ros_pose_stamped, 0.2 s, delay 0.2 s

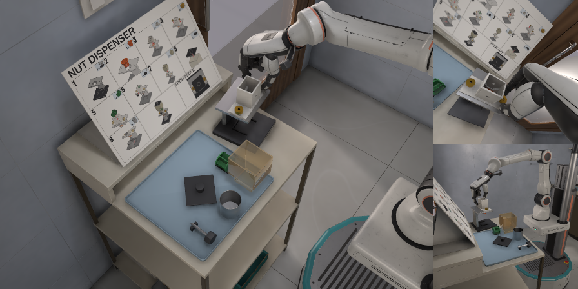R 636 49 159, -1 1 -100, 99 10 -1, 10, tips 16 45 176, 23 89 177, 10 64 89, -14 61 80, -31 60 73. Camera 114 838 1138, 38 -45 -81, -76 -65 0
pose: {position: {x: 0.6356, y: 0.0488, z: 0.1593}, orientation: {x: -0.670, y: -0.742, z: -0.002, w: 0.006}}
gripper: {position: 0.0099}
thumb: {thumb_x: 0.0155, thumb_y: 0.0450, thumb_z: 0.1761}
index: {index_x: 0.0232, index_y: 0.0890, index_z: 0.1773}
middle: {middle_x: 0.0095, middle_y: 0.0635, middle_z: 0.0890}
ring: {ring_x: -0.0140, ring_y: 0.0606, ring_z: 0.0798}
little: {little_x: -0.0313, little_y: 0.0597, little_z: 0.0726}

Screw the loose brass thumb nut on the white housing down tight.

pose: {position: {x: 0.6355, y: 0.0489, z: 0.1615}, orientation: {x: -0.671, y: -0.742, z: -0.002, w: 0.006}}
gripper: {position: 0.0309}
thumb: {thumb_x: 0.0212, thumb_y: 0.0322, thumb_z: 0.1763}
index: {index_x: 0.0210, index_y: 0.1041, index_z: 0.1778}
middle: {middle_x: 0.0089, middle_y: 0.0615, middle_z: 0.1036}
ring: {ring_x: -0.0139, ring_y: 0.0571, ring_z: 0.0917}
little: {little_x: -0.0301, little_y: 0.0561, little_z: 0.0830}
